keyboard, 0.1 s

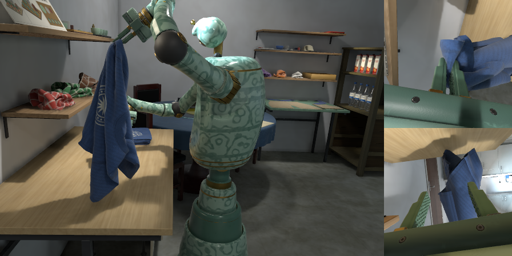R -332 390 1391, -2 40 -91, 99 12 3, 63. L -267 -10 1088, -76 64 -3, 64 77 3, 7. Base. Camera 1397, 1 26 97, 100 -5 0

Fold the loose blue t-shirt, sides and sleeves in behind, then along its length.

R> d1 r1 s1 k2 q1 j3 x4 L> d2 r3 w2 x1
